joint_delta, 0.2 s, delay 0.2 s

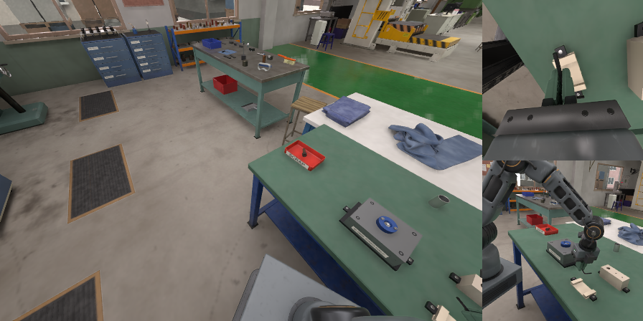R joints 62 25 109 13 55 -120, 280 -344 96, 9 21 -97, 76 -64 -6, 4. Torso joints 507. Base. Camera 10 204 684, 60 32 -73, 47 -88 0

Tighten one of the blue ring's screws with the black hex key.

R483525424655697665496 B500500500
